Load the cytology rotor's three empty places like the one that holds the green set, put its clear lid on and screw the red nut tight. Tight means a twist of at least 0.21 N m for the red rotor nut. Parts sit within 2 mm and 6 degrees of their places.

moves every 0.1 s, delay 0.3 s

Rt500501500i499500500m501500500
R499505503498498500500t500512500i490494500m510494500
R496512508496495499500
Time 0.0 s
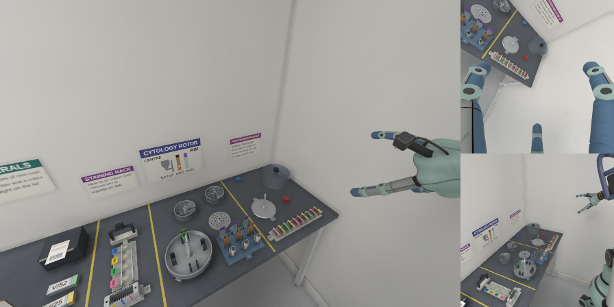C529 R586552328493562578583460539142t500418647i571541647m429541647e526516221 E495530

R492522515493489496500t500510499i491495499m509495499
R491522514493489495500t500507499i491495499m509495499
R495512507496494497500t500506500i490495500m510495500
Rt500505500i490494500m510494500
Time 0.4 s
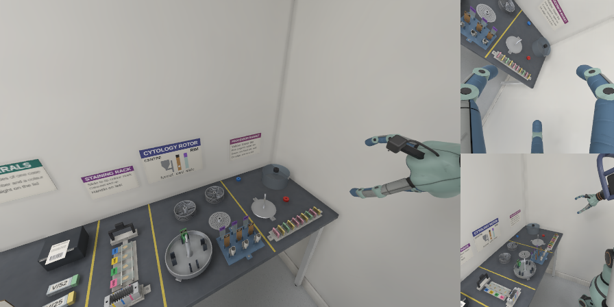C529 R584556331490565575580461545125t500429647i561535647m439535647e528515222 E495530

Rt500506500i489494500m511494500
Rt500507500i490494500m510494500
R501500501t500508500i490494500m510494500
Rt500508500i490494500m510494500
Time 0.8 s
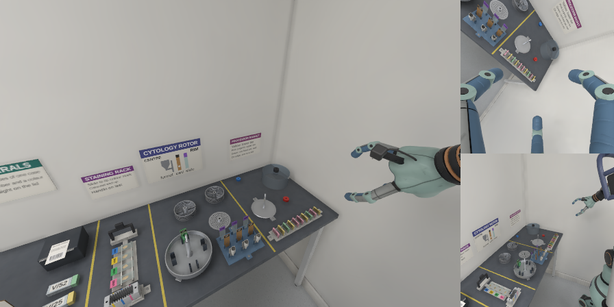C529 R582561333486570570574460554103t500437647i550529647m450529647e534514224 E495530

Rt500509500i490494500m510494500
Rt500509500i490494500m510494500
Rt500511500i490494500m510494500
Rt500512500i490494500m510494500
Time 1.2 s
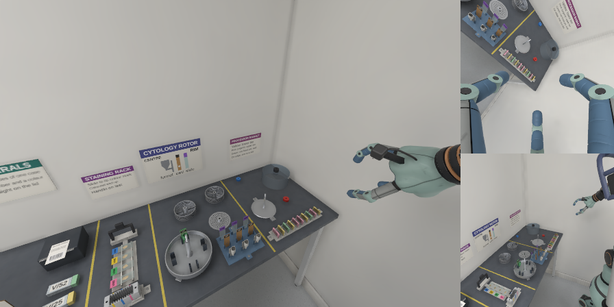C529 R583561333486570570575460554078t500446646i538522647m462522647e534514224 E495530

Rt500512500i489494500m511494500
Rt500512500i490494500m510494500
Rt500512500i495497500m505497500
Rt500512500i496497500m504497500
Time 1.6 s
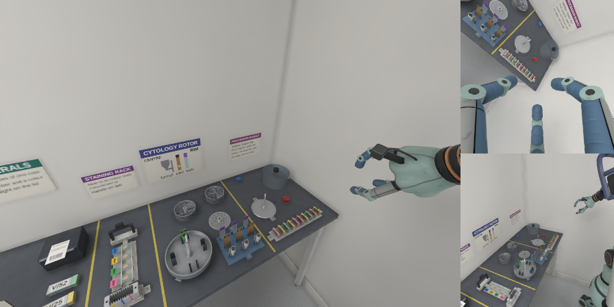C529 R583561333486570571575460553051t500460647i526515647m474515647e534514224 E495530

Rt500504500i497498499m503498499
Rt500507497i487493494m513493494
Rt500503500i499499500m501499500
R498501501500499500500t500510497i490494495m510494495
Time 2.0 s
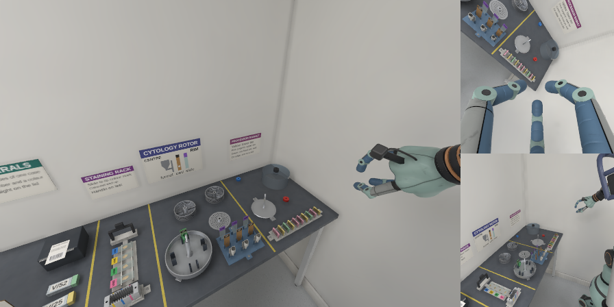C529 R583561333486570571575460553032t500473647i519511647m481511647e534514224 E495530

R491504504499495499500t500498502i505503503m495503503
R481508509497490497500t500499501
R469513515495483494500t500498502
R460519519495476490500
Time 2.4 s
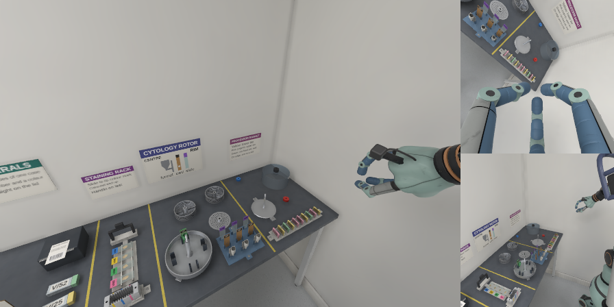C529 R582561334486570570574460555013t500482645i511506644m489506644e534513224 E495530

R454524520495469486500
R449528520496465484500
R449531519497463484500
R449534517497462484500
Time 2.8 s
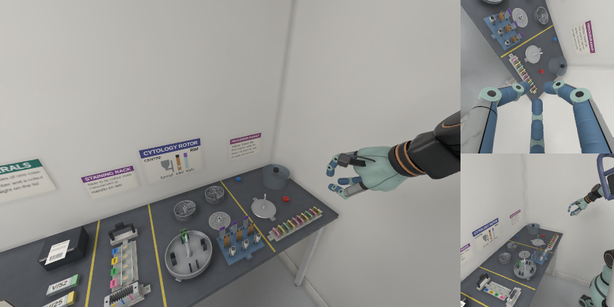C529 R569567339477576561555458572023t500479647i517510647m483510647e541512225 E495530

R451536515498463484500
R453538514499464484500
R454541511498465485500
R455544510498465486500
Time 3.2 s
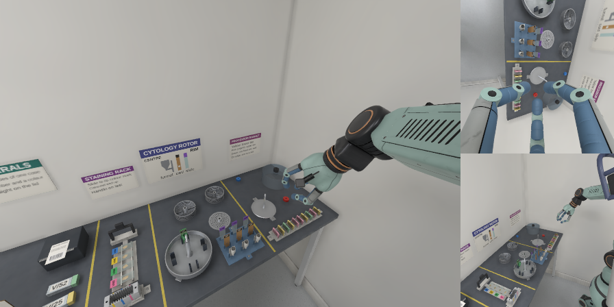C529 R544583348469587539490457590023t500480647i517510647m483510647e551512237 E495530

R459546508498466487500
R461548505498467487500
R463551504498467487500
R466553502498469488500
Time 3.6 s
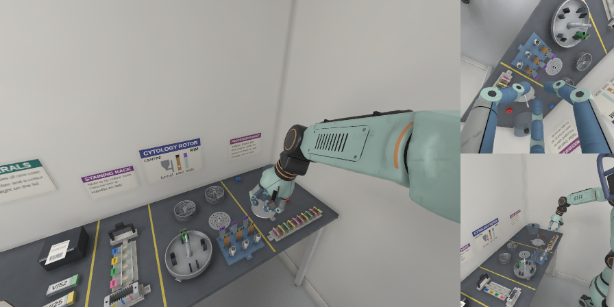C529 R527599352474594523442466574023t500480647i517510647m483510647e551515255 E495530

R470555500497470489500
R474553498497473490500
R480547496497480491500
R486538496497486493500
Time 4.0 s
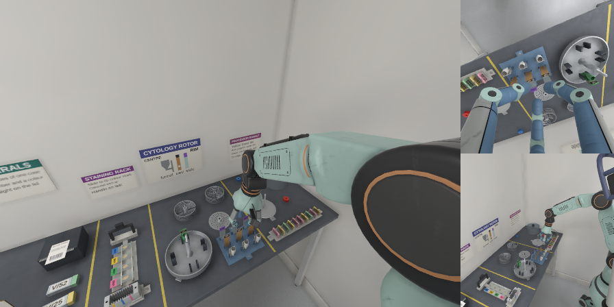C529 R509625353487599507406486532023t500480647i517510647m483510647e544522273 E495530

R492525497498492496500
R495515498499496498500
R498506499
hold
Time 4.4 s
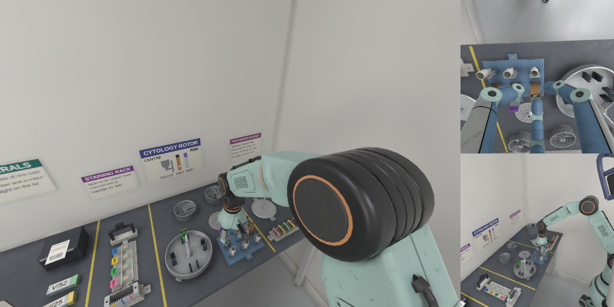C529 R501644351499600500400499505023t500480647i517510647m483510647e534532285 E495530

hold
R506508502
R511518503501501500500
R509527502
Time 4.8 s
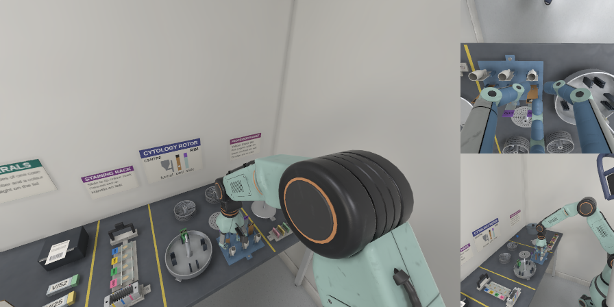C529 R500646351500600500400500503023t500480647i517510647m483510647e532534287 E495530

R503529501
R500525500
R500517500
R501508500
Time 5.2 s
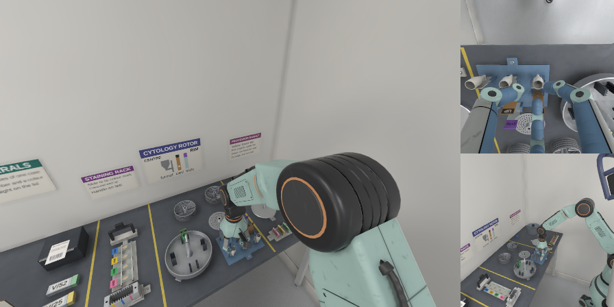C529 R504655352500600500400500504023t500480647i517510647m483510647e532536290 E495530

hold
hold
hold
Rt500506500i495497500m505497500
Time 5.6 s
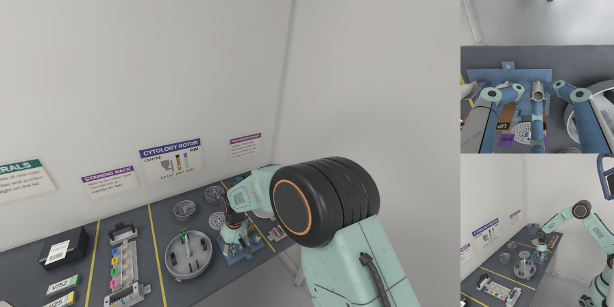C529 R504661352500600501400500504023t500480647i517510647m483510647e531540294 E495530

hold
Rt500506500i495497500m505497500
Rt500502499i497498498m503498498
Rt500506497i491495495m509495495
Rt500511494i485492491m514492491
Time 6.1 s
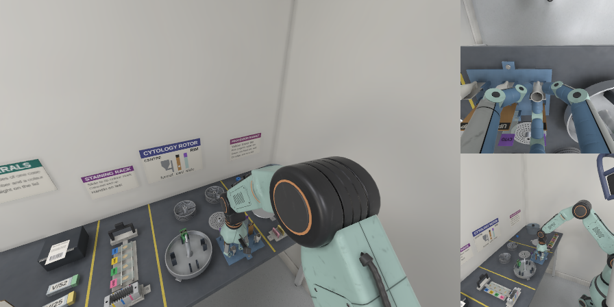C529 R504661352500600501400500503017t500483647i515508647m485508647e531540294 E495530

R500496500t500513494i484491491m515491491
R500488500t500512494i485491491
R499479500500499500500
R498472499500498500500
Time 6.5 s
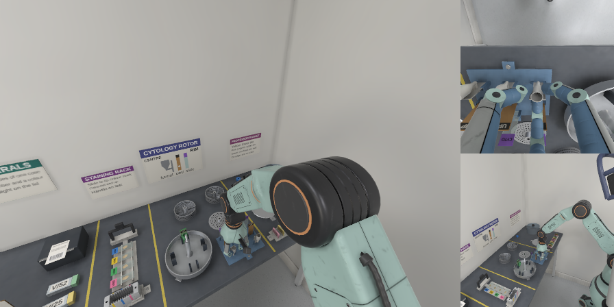C529 R504661352500600501400500504014t500485647i513508646m487507646e531540294 E495530

R491467495500490500500
R480463490500478500500
R469466487500468500500
R460477485499461500500
